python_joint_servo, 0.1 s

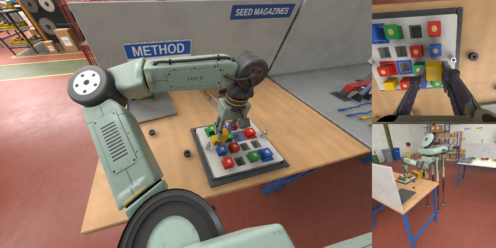R joints -29 111 70 125 -118 -94 -99, 500 -224 120, 1 1 -100, 4 100 1, 33. Torso joints 619. Base. Camera 233 -16 497, 66 -14 -74, -21 -98 0
arm.servo_j([-0.502, 1.929, 1.217, 2.177, -2.057, -1.648, -1.720])
arm.gripper.move(0.033)
torso.move(0.619)
base.move(0.000, 0.000, 0.000)

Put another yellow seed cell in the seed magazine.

arm.servo_j([-0.390, 1.922, 1.192, 2.220, -2.078, -1.641, -1.915])
arm.gripper.move(0.025)
